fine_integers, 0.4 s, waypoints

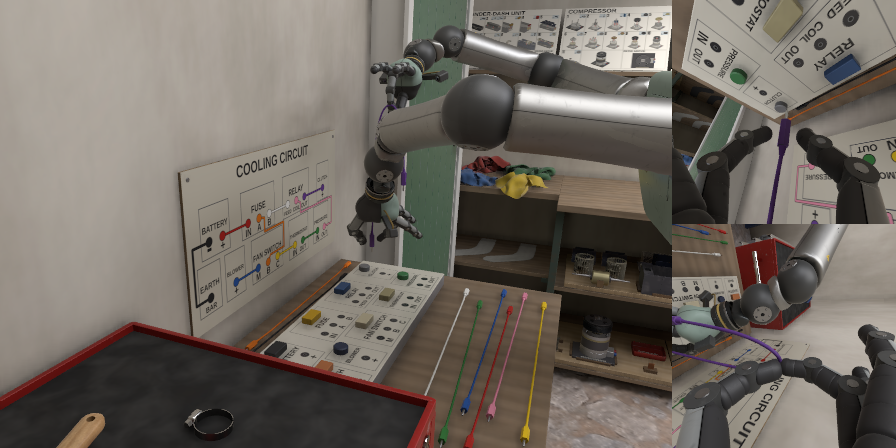R 622 -111 455, 10 90 -42, 5 41 91, 0, tips 0 -11 130, 23 78 145, 0 3 133, -23 78 145. L 651 -103 157, 20 -51 -84, 86 50 -10, 23, tips 0 22 145, 23 -102 129, 0 -19 147, -23 -102 129. Base. Camera 381 1023 544, 29 -91 -29, -95 -30 1
62249,-11077,45481,1479,25928,16660,0,0,-1056,13002,2303,7770,14460,0,332,13306,-2303,7770,14460,65131,-10317,15707,12850,23126,-5012,2333,0,2164,14503,2303,-10240,12897,0,-1939,14683,-2303,-10246,12908,0,0,0

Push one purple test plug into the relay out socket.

62250,-11041,45470,1455,25998,16599,27,0,-245,12464,2303,7775,14455,0,-1222,12203,-2303,7775,14455,65238,-10601,15862,12821,23134,-4998,2292,0,2133,14503,2303,-10215,12919,0,-1971,14693,-2303,-10207,12953,21,6,-1
